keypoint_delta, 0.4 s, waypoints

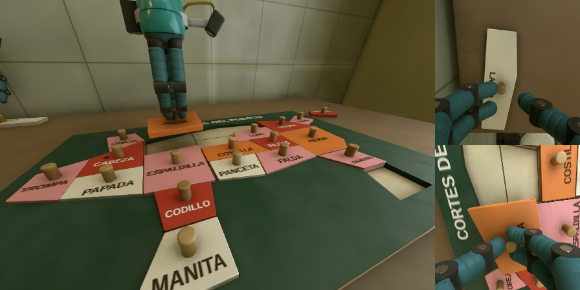R -74 61 250, 0 100 0, 25 0 -97, 1, tips 0 -10 145, 12 7 147, -12 9 147. L -555 64 360, 2 100 -1, 31 -1 -95, 20, tips 0 19 145, 12 -18 146, -12 -18 147. Base. Head 0 28. Camera 132, 0 47 88, 100 0 0

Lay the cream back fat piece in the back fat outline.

R494518497501501496499501505t500504498i500498499m500496498 L493521504497501506500500498t500500500i500500500m500500500 B500500500
